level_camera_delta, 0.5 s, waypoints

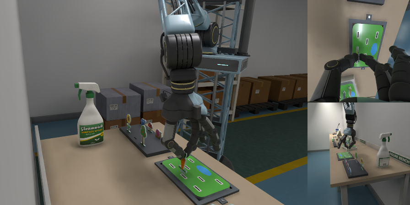R 100 302 581, 11 99 6, 87 -12 48, 0, tips 0 -12 175, 30 95 176, 0 8 177, -30 95 176. Camera 396, 1 27 96, 100 -5 0

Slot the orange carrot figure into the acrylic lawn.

R504506497500500500501t500523487i500500500m500464478r500500500
